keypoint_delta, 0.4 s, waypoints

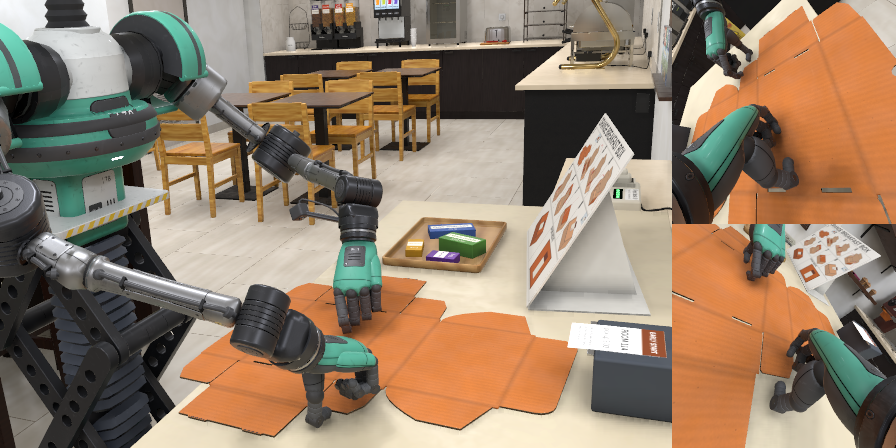R -17 495 829, 11 99 11, 69 -16 71, 27, tips 16 18 106, 16 76 108, 6 44 75, -10 41 66, -21 39 60. L -1 497 1088, 3 99 11, 14 -12 98, 26, tips 16 -18 106, 17 -73 104, 6 -44 75, -10 -40 66, -22 -39 60. Base. Camera 495, -2 28 96, 100 5 0

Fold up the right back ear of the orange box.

R504502504496500498503499504t501500501i500500500m500500500r500500500l500500500 L501512501500497508499500499t499499500i498494506m500500500r500500499l500500499 B500500500
